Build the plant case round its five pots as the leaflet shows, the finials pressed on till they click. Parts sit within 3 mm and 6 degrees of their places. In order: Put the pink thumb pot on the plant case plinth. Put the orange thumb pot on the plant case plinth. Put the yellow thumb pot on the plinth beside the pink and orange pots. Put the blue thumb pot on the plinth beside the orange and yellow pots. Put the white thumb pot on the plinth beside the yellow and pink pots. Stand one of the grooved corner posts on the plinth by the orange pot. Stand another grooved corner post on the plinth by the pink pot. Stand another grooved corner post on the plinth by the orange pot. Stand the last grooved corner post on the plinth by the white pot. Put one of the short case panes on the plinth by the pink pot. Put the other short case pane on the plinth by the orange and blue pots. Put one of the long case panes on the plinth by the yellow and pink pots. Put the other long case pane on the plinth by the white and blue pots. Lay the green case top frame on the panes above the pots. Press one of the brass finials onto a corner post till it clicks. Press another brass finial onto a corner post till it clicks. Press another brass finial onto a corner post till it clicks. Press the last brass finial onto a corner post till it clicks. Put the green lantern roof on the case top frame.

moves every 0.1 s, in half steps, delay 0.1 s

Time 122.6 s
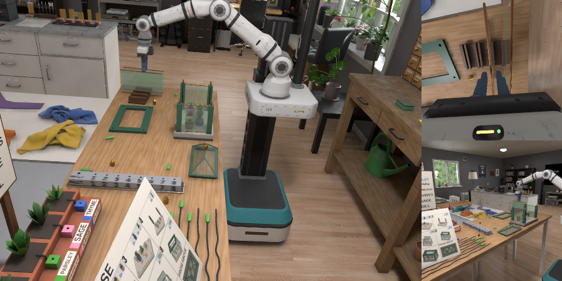C530 R425651675500600501507499600019e514567671

R500530500
R501514502500500500482
hold
hold
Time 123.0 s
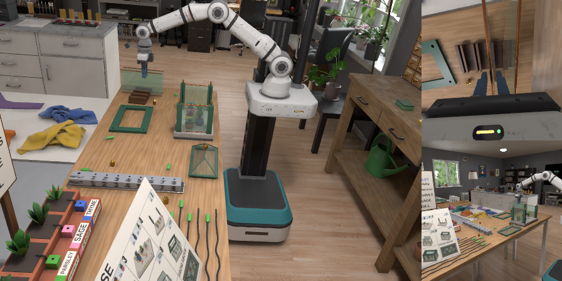C530 R425658675500600502507498600019e513569671

hold
hold
hold
R502496499
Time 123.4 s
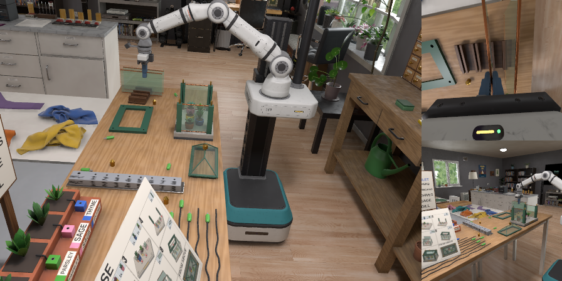C530 R425659675500600502507498600004e513569671

R502474499
R499448498
R499420498
R502406499
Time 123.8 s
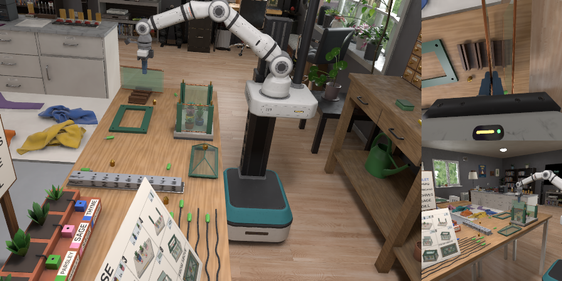C530 R425651675501600502507498600004e514567671

R507400492500494500500
R516406478500486500500
R536426452500468500500
R554444429500452500500
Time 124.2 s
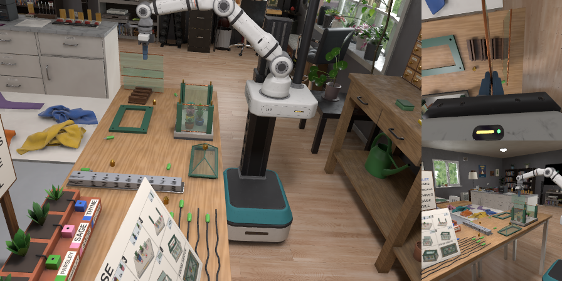C530 R427634673500600502502498600004e519561670

R568452411499440498500
R572454403500436497500
R573456401500434497500
R573454401499434498500
